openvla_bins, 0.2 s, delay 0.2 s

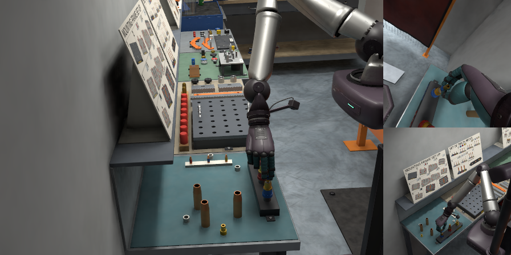R 213 129 1141, 10 91 41, -9 42 -90, 8, tips 14 35 125, 24 60 126, 5 56 125, -10 43 56, -22 42 51. Base. Camera 753, -6 -89 -45

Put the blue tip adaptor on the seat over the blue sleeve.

128 132 129 128 128 128 0 128 128 128 128 128 128 128 128 128 128 128 128 128 128 128 128 128 128
